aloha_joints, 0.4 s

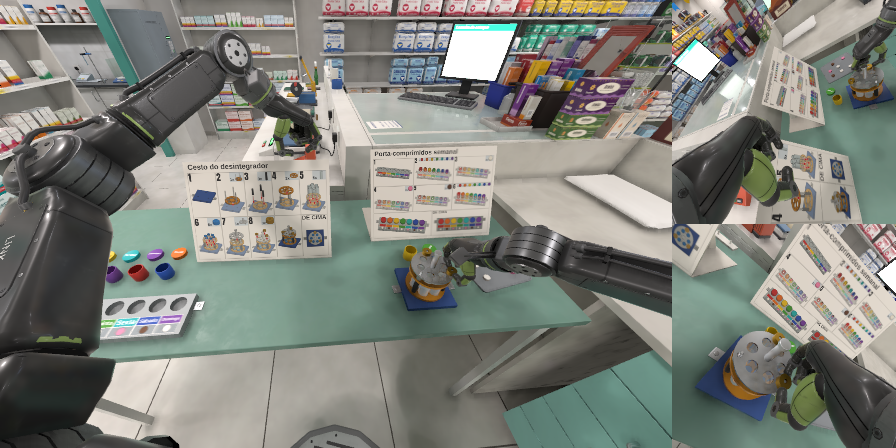R joints 97 57 -107 116 58 -53 56, 497 -203 94, 0 0 -100, 97 26 0, 10, tips 18 29 106, 18 63 107, 7 43 72, -10 40 64, -21 39 58. L joints 105 37 -80 63 106 -78 -22, 604 200 321, 0 0 -100, -64 77 0, 16, tips 17 -25 107, 17 -69 108, 7 -44 74, -10 -41 66, -21 -39 60. Torso joints 455. Base. Camera 107 16 552, 74 14 -65, 19 -98 0
[1.836, 0.651, -1.399, 1.095, 1.858, -1.358, -0.377, 0.17, 0.017, -0.025, 0.107, 0.017, -0.069, 0.108, 0.007, -0.044, 0.074, -0.010, -0.041, 0.066, -0.021, -0.039, 0.060, 1.695, 1.000, -1.871, 2.017, 1.008, -0.933, 0.979, 0.10, 0.018, 0.029, 0.106, 0.018, 0.063, 0.107, 0.007, 0.043, 0.072, -0.010, 0.040, 0.064, -0.021, 0.039, 0.058, 0.455, 0.000, 0.000, 0.000]

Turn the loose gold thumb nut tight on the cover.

[1.836, 0.651, -1.399, 1.096, 1.858, -1.358, -0.377, 0.17, 0.016, -0.025, 0.107, 0.017, -0.068, 0.108, 0.007, -0.044, 0.073, -0.010, -0.040, 0.066, -0.021, -0.039, 0.060, 1.695, 1.000, -1.871, 2.017, 1.008, -0.933, 0.979, 0.00, 0.018, 0.035, 0.104, 0.019, 0.057, 0.105, 0.007, 0.043, 0.068, -0.010, 0.040, 0.060, -0.020, 0.040, 0.055, 0.455, 0.000, 0.000, 0.000]
